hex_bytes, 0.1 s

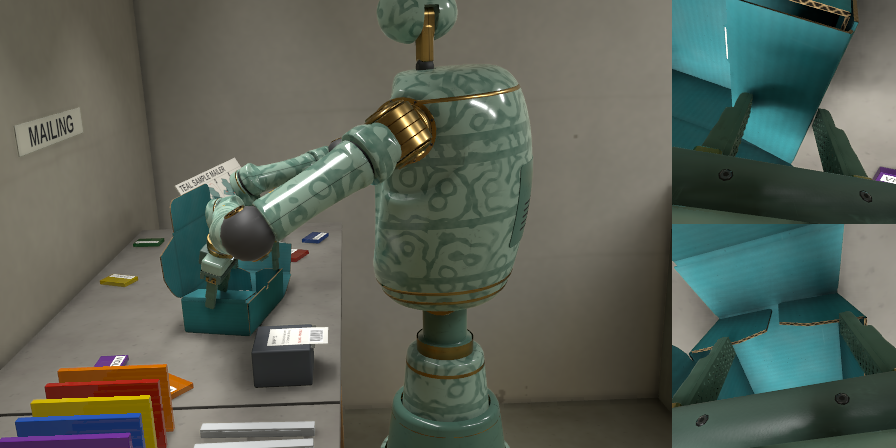R -228 547 1677, 0 100 0, 97 0 -24, 97. L -291 547 1476, -23 93 29, -28 23 -93, 57. Base. Camera 634, -1 26 97, 100 5 0

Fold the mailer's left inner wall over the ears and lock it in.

8008008008008008001E67F97FD81E7307B581F7C1800800800
